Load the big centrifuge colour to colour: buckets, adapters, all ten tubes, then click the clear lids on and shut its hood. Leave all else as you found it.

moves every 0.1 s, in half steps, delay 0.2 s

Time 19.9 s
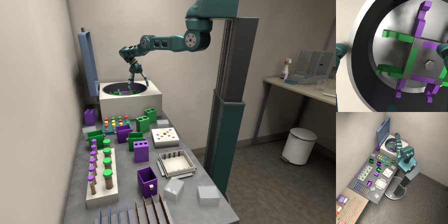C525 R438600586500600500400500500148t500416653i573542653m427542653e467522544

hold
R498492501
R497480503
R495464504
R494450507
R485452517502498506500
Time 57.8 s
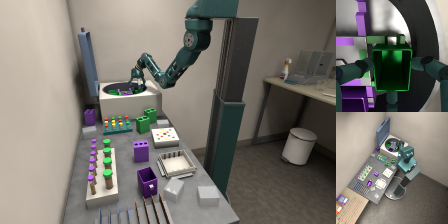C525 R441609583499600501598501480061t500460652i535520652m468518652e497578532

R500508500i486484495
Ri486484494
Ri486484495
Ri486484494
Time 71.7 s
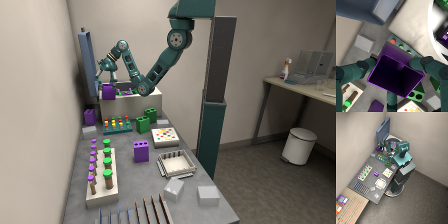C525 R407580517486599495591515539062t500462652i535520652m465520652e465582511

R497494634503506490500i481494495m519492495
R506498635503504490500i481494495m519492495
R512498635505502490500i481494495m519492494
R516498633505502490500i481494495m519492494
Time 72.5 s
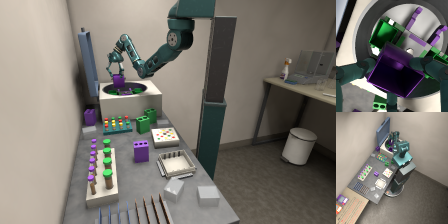C525 R408579572499600498594502533062t500462652i535520652m465520652e462564540

R507528598i481494495m519493494
R504538569i481494495m519493494
R501542545i481494495m519493494
R498542522i481494495m519493494
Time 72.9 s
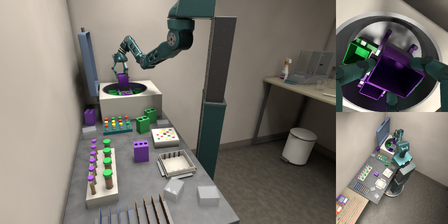C525 R410584595500600498595501532062t500462652i535520652m466520652e464552552

R498532507502502499500i481494495m519493494
R500518500i481494495m519493494
Ri481494495m519493494
Ri481494495m519493494
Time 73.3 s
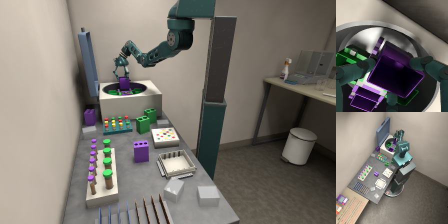C525 R410592600500600499595500531062t500462652i535520652m466520652e465549554

Ri481494495m520493494
R499498498i481495495m520493494
Ri481495495m520493494
Ri481495495m520493494
R499496498i481495495m520493494
Rt500510497i480495495m520493494
R499498498i480495495m520493494
R499498498i480495495m520493494
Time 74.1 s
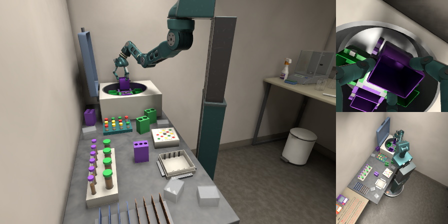C525 R410592600500600499595500531062t500462652i535520652m466520652e465550554

Ri480495495m520493494
Ri480495495m520493494
R499498498501498502500i480495495m520493494
R497500499i480495495m520493494
R497506499i480495495m520493494
R499510498i480495495m520493494
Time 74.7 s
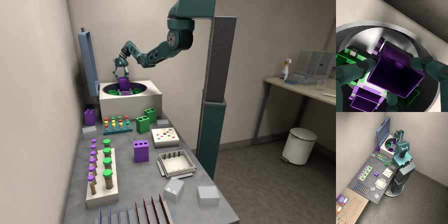C525 R409592599500600499595500532061t500462652i535520652m466520652e465550554

R501514497t500509498i480495495m520493494
R502518499i480495495m520493494
R502524499i480495495m520493494
R500530500i480495495m520493494
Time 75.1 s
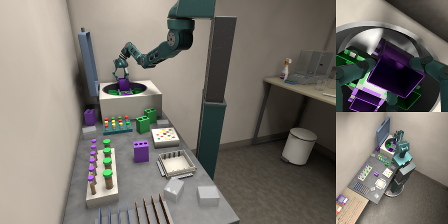C525 R409594599499600500595501532062t500462652i535520652m466520652e465551554

R500534500i480495495m520493494
R500538500i480495495m520493494
R499536498i480495495m520493494
R499532498i480495495m520493494
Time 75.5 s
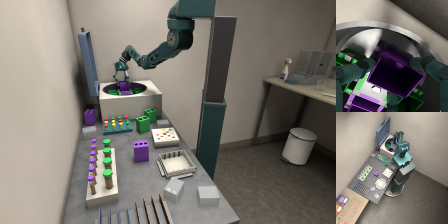C525 R409600599499600500595501532062t500462652i535520652m466520652e465552553

R501524497i480495495m520493494
R502520499i480495495m520493494
R500516500i480495495m520493494
R500512500i480495495m520493494
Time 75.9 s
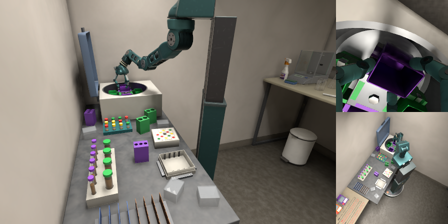C525 R409607599500600500595501532062t500462652i535520652m466520652e466554552

R500510500i480495495m520493494
Ri480495495m521493494
Ri480495495m521493494
R499498498i480495495m520494494
